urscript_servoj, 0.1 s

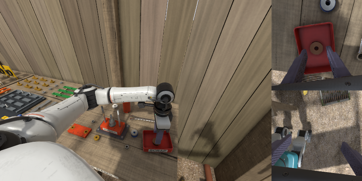R joints 128 62 -84 118 -52 115 -114, 300 -270 362, 0 0 -100, 0 -100 0, 128. L joints 64 39 -68 102 -108 99 6, 452 179 58, 0 0 -100, 79 62 0, 49. Torso joints 376. Base. Camera 138 56 544, 64 53 -56, 64 -77 0
servoj([2.2420, 1.0892, -1.4605, 2.0655, -0.9132, 2.0043, -1.9956]) # right
rq_move(0) # right
servoj([1.1219, 0.6839, -1.1923, 1.7890, -1.8868, 1.7210, 0.1121]) # left
rq_move(157) # left
set_torso([0.376])
set_base([0.000, 0.000, 0.0000])

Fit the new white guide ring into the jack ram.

servoj([2.2425, 1.0876, -1.4603, 2.0654, -0.9125, 2.0041, -1.9941]) # right
servoj([1.1768, 0.7314, -1.1498, 1.8068, -1.8187, 1.7791, 0.0677]) # left
rq_move(143) # left
set_base([0.000, 0.000, 0.0001])
